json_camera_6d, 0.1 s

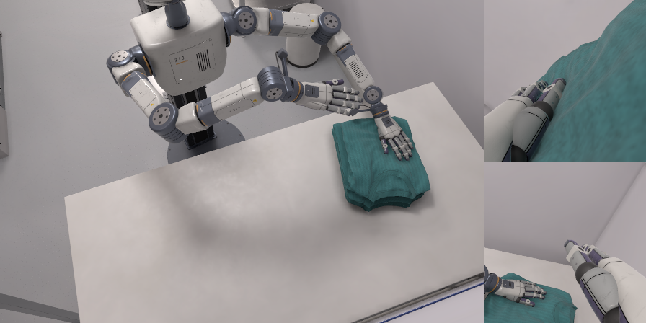R 248 -177 1153, 37 24 90, 93 -4 -37, 30, tips 55 104 74, 27 144 97, 5 154 102, -18 145 97, -40 123 85. L 565 -44 1495, 21 78 59, -32 -52 79, 32, tips 56 -104 74, 27 -146 93, 4 -156 96, -18 -146 96, -40 -123 85. Base. Camera 1333, -4 -46 -89
{"right": {"position": [0.248, -0.177, 1.153], "rotation": [0.055, -0.969, 0.240, 0.928, -0.039, -0.370], "gripper": 0.030, "thumb": [0.055, 0.104, 0.074], "index": [0.027, 0.144, 0.097], "middle": [0.005, 0.154, 0.102], "ring": [-0.018, 0.145, 0.097], "little": [-0.040, 0.123, 0.085]}, "left": {"position": [0.565, -0.044, 1.495], "rotation": [-0.925, 0.353, -0.140, -0.318, -0.518, 0.794], "gripper": 0.032, "thumb": [0.056, -0.104, 0.074], "index": [0.027, -0.146, 0.093], "middle": [0.004, -0.156, 0.096], "ring": [-0.018, -0.146, 0.096], "little": [-0.040, -0.123, 0.085]}, "base": [0.000, 0.000, 0.000]}

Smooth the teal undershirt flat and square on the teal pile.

{"right": {"position": [0.250, -0.175, 1.153], "rotation": [0.055, -0.969, 0.239, 0.929, -0.038, -0.369], "gripper": 0.029, "thumb": [0.056, 0.104, 0.074], "index": [0.026, 0.143, 0.097], "middle": [0.005, 0.153, 0.102], "ring": [-0.018, 0.145, 0.097], "little": [-0.040, 0.123, 0.085]}, "left": {"position": [0.565, -0.037, 1.509], "rotation": [-0.927, 0.349, -0.135, -0.317, -0.538, 0.781], "gripper": 0.030, "thumb": [0.056, -0.104, 0.075], "index": [0.027, -0.140, 0.100], "middle": [0.005, -0.157, 0.096], "ring": [-0.018, -0.145, 0.098], "little": [-0.040, -0.123, 0.086]}, "base": [0.000, 0.000, 0.000]}
